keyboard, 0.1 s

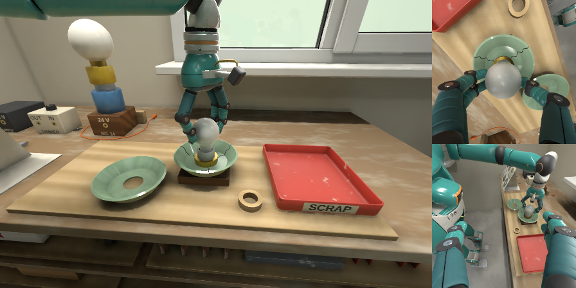R 219 -68 137, -88 46 14, 14 -2 99, 126, tips 0 -75 146, 12 74 147, -12 74 147. L -25 160 345, -1 100 1, -63 0 -78, 51, tips 0 34 145, 12 -35 146, -12 -33 146. Base. Head 9 29. Camera 276, 0 49 87, 100 0 0

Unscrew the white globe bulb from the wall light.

L> f1 q12 x15
